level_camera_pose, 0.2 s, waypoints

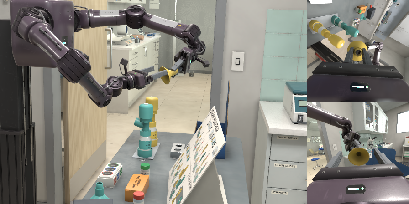R 26 271 1810, 84 -26 47, 49 0 -87, 100. L 96 279 1848, -53 44 -72, 5 -83 -55, 27. Base. Camera 1471, 1 22 98, 100 -3 0
R507568702584474547549500413100 L524570712447544428505417445027 B500500500

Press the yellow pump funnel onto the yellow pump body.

R507568702585474547549500413100 L525570712447544428505417445021 B481500500
